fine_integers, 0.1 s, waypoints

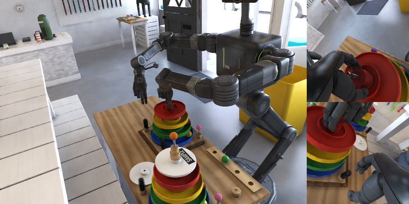R 480 -273 203, 0 0 -100, 40 92 0, 49, tips 15 15 124, 23 79 125, 6 79 125, -10 41 66, -21 39 60. L 402 -113 223, 1 1 -100, 39 92 1, 48, tips 16 -15 124, 24 -79 126, 7 -78 126, -10 -41 58, -22 -41 52. Base. Camera 890 880 845, -33 -82 -48, -90 42 -10
47965,-27273,20300,6417,30731,19,4936,1512,1462,12441,2340,7874,12546,601,7922,12527,-991,4067,6604,-2098,3874,5955,40166,-11287,22279,6249,30750,122,4812,1570,-1538,12436,2433,-7867,12563,659,-7833,12583,-987,-4115,5775,-2183,-4069,5235,0,0,0

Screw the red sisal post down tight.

47980,-27370,20275,6656,30699,-8,4894,1544,1523,12423,2339,7825,12542,599,7965,12517,-1007,4040,6619,-2141,3867,5969,40061,-11315,22232,2404,31329,51,4838,1586,-1582,12435,2432,-7819,12564,657,-7846,12579,-992,-4116,6215,-2128,-3980,5586,-11,9,-1
